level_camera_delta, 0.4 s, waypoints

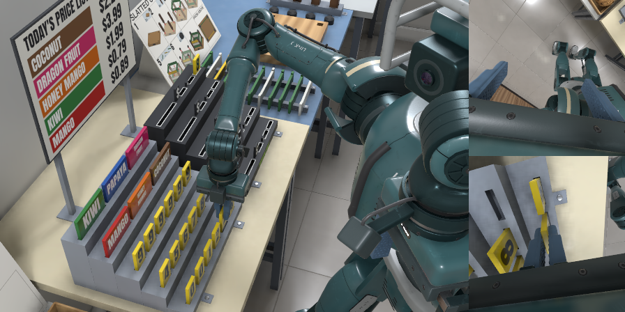R -15 958 867, 0 100 0, 95 0 -31, 7. L 182 482 327, 0 100 0, -21 0 98, 110. Base. Camera 1025, 1 67 74, 100 -1 0

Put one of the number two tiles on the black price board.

R500420510500500500493 L500499500 B500500500
